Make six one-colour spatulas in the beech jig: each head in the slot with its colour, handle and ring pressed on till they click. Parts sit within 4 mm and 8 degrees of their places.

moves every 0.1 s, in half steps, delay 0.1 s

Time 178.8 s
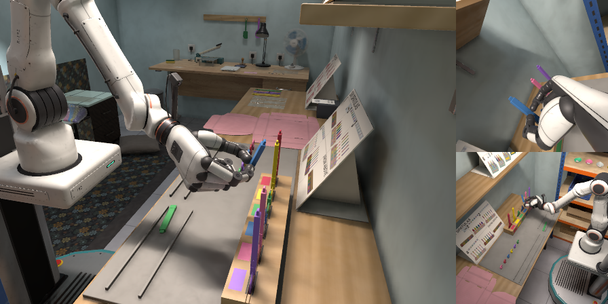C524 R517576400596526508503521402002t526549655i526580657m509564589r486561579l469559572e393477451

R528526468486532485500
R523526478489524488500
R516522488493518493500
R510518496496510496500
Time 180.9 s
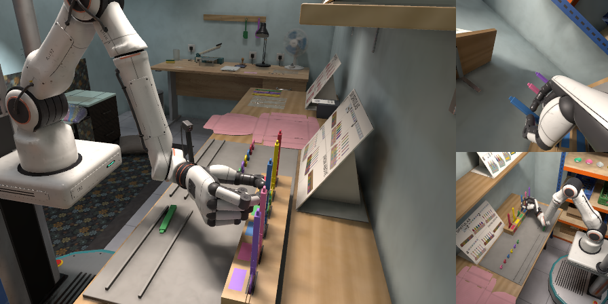C524 R524584390599502488489493401002t526549655i526580657m509564589r486561579l469559572e426495442

hold
R497498500
R497500500
R496500498499500499500
R496500498
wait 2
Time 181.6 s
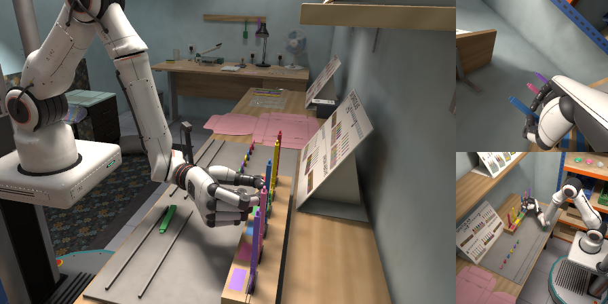C524 R524585390599501488489492401002t526549655i526580657m509564589r486561579l469559572e427496442

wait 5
R497502500497500500500
R499504499
R499508499499498499500
R497508500
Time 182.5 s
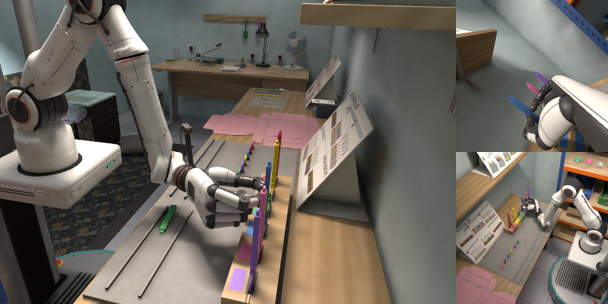C524 R524586389599501489489491401002t526549655i526580657m509564589r486561579l469559572e428497441

R497506500
hold
hold
hold
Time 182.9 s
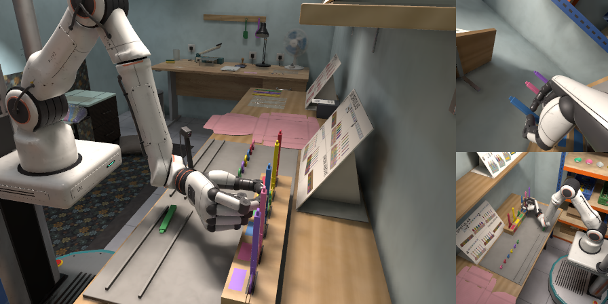C524 R524587389599500489489491401002t526549655i526580657m509564589r486561579l469559572e429498440

R497502500
R497508500
R497512500
R499510501
R499506501
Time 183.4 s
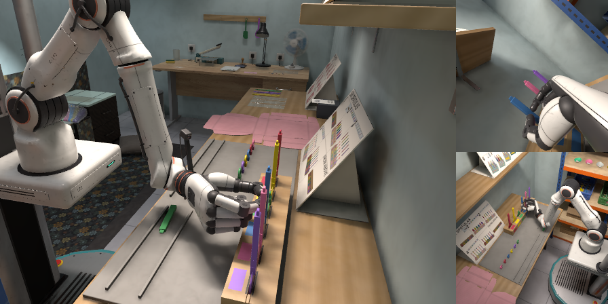C524 R524589389599501489489491401002t526549655i526580657m509564589r486561579l469559572e430499440

R497508500
hold
Rt499511495
Ri501491496
